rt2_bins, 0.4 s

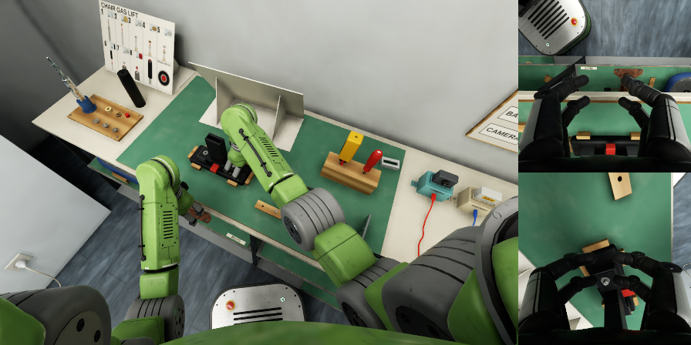R 530 0 97, 1 0 -100, -63 78 -1, 21, tips 18 -19 131, 18 19 131, -18 19 131, -18 -19 131. L 402 198 74, 0 0 -100, 55 83 0, 46, tips 18 31 147, 18 -31 147, -18 -31 147, -18 31 146. Base. Camera 101 -6 815, 50 -5 -86, -10 -99 0

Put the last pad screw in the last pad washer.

0 74 97 116 129 128 16 213 128 128 128 128 128 128 128 128 128 128 128 128 128 128 128 128 128 128 162 128 128 128 128 128 128 128 128 128 128 128 128 128 128 128
